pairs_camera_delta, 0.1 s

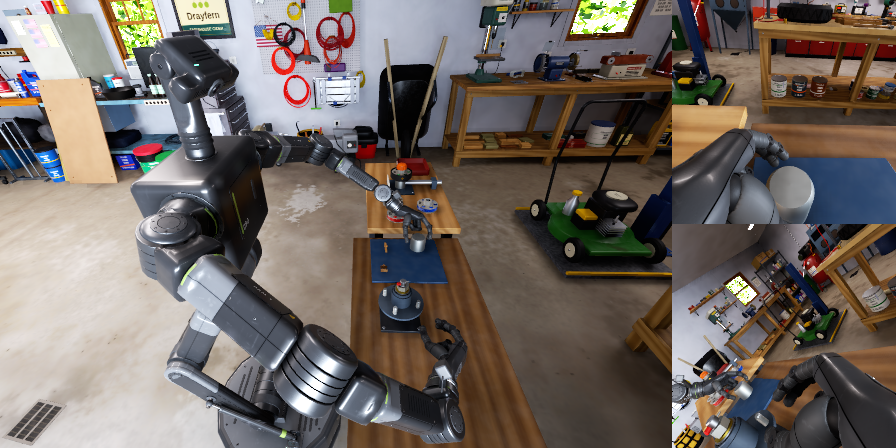R 241 259 754, -27 -39 88, 96 -19 20, 28, tips 15 24 125, 24 66 126, 7 68 125, -10 40 66, -21 40 59. L 318 53 1171, 16 99 -6, -98 15 -14, 75, tips 15 -2 125, 24 -92 125, 6 -92 125, -10 -40 66, -21 -39 59. Base. Camera 776, -4 -82 -57

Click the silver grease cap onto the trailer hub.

R: position x=+0 y=+0 z=+0 rotation rx=+0.1 ry=+0.0 rz=+0.0 grip=-10 thumb thumb_x=+0 thumb_y=+5 thumb_z=+0 index index_x=+0 index_y=-6 index_z=+0 middle middle_x=+0 middle_y=-5 middle_z=+0 ring ring_x=+0 ring_y=+0 ring_z=+0 little little_x=+0 little_y=+0 little_z=+0 | L: position x=+0 y=+4 z=+3 rotation rx=+0.0 ry=+0.0 rz=+0.0 grip=+2 thumb thumb_x=+0 thumb_y=+1 thumb_z=+0 index index_x=+0 index_y=+0 index_z=+0 middle middle_x=+0 middle_y=+0 middle_z=+0 ring ring_x=+0 ring_y=+0 ring_z=-1 little little_x=+0 little_y=+0 little_z=+1 | base forward=+0 left=+0 turn_left=+0.0
